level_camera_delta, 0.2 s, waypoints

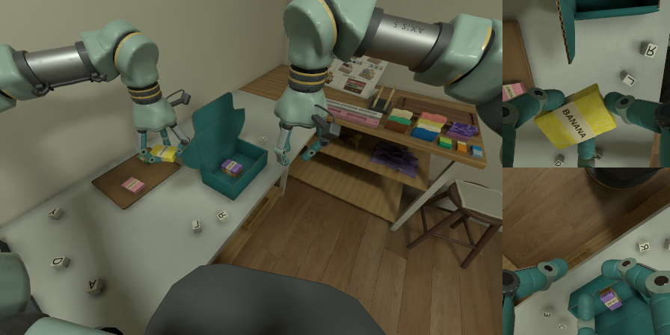R 90 289 335, 0 100 0, -98 0 20, 37, tips 0 -28 147, 22 13 147, -22 13 147. L -219 345 406, -1 100 1, 99 1 -16, 45, tips 0 28 145, 27 -16 146, -28 -16 146. Base. Camera 1371, 0 70 71, 100 0 0

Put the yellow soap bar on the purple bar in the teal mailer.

R500500500500500500489t500503500i499499500m501499500 L556505485499519500485t500496498i484503495m516504495
